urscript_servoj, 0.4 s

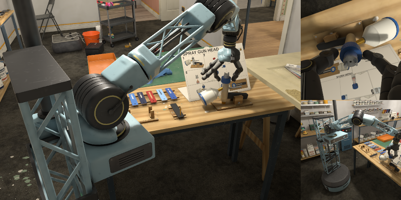R joints -3 64 36 62 -36 65 -106, 872 299 977, -1 0 -100, -81 58 1, 56, tips 0 -41 176, 30 123 159, 0 38 178, -30 125 157. Torso joints 592. Base. Camera -149 -696 1628, 42 76 -49, 87 -50 -4
servoj([-0.0511, 1.1123, 0.6367, 1.0842, -0.6256, 1.1301, -1.8481])
rq_move(162)
set_thumb([0.000, -0.041, 0.176])
set_index([0.030, 0.123, 0.159])
set_middle([0.000, 0.038, 0.178])
set_ring([-0.030, 0.125, 0.157])
set_torso([0.592])
set_base([0.000, 0.000, 0.0000])

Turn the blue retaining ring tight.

servoj([-0.0504, 1.1160, 0.6368, 1.0768, -0.6165, 1.1358, -1.8390])
rq_move(182)
set_thumb([0.000, -0.033, 0.176])
set_index([0.030, 0.126, 0.156])
set_middle([0.000, 0.031, 0.178])
set_ring([-0.030, 0.124, 0.158])
set_base([0.000, 0.000, 0.0001])
